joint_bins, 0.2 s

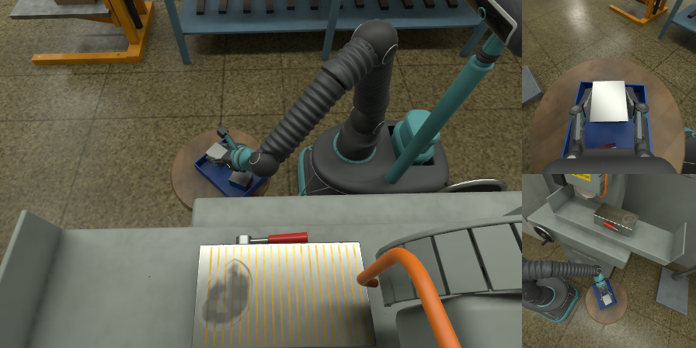R joints -39 15 109 116 -62 114, 586 185 678, 64 -51 -58, -63 -78 0, 50. Torso joints 142. Camera 440 701 1485, 1 -48 -88, -100 1 -2

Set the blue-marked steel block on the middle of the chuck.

128 126 125 131 125 123 106 128
